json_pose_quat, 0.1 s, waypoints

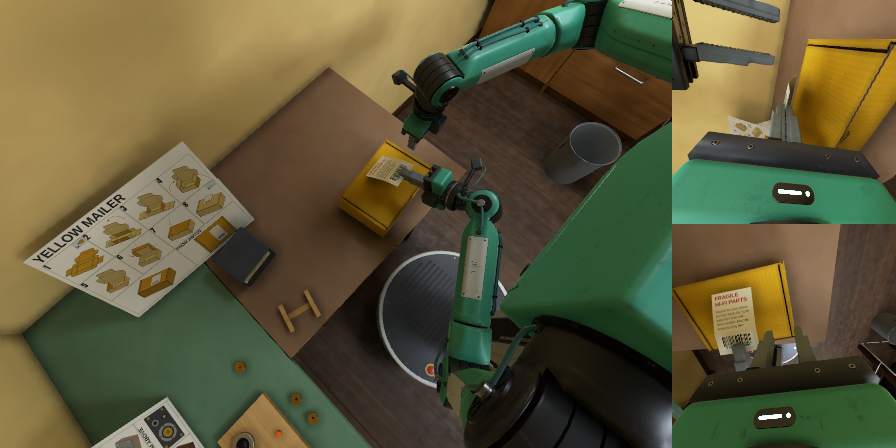R 456 -146 982, 0 0 -100, 10 -99 0, 30. L 421 -66 953, 94 10 -34, -34 -3 -94, 0. Base. Camera 267 288 1694, 24 -18 -95, -72 -70 -6
{"right": {"position": [0.456, -0.146, 0.982], "rotation": [0.001, 0.999, 0.050, 0.001], "gripper": 0.030}, "left": {"position": [0.421, -0.066, 0.953], "rotation": [0.428, -0.607, 0.548, -0.385], "gripper": 0.000}, "base": [0.000, 0.000, 0.000]}

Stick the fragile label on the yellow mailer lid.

{"right": {"position": [0.457, -0.146, 0.982], "rotation": [0.002, 0.999, 0.048, 0.001]}, "left": {"position": [0.421, -0.063, 0.952]}}
